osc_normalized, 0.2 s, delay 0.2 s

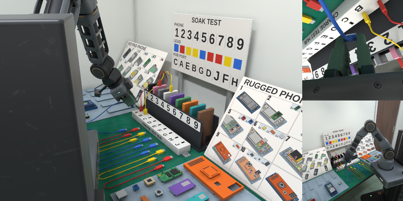R 443 -230 920, 15 -54 -83, 97 -9 24, 15. Base. Camera -461 -154 1307, 90 -16 -39, -18 -98 0

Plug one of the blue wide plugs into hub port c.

[-0.005, -0.046, 0.024, 0.150, -0.066, -0.154, 1.00, 0.000, 0.000, 0.000]
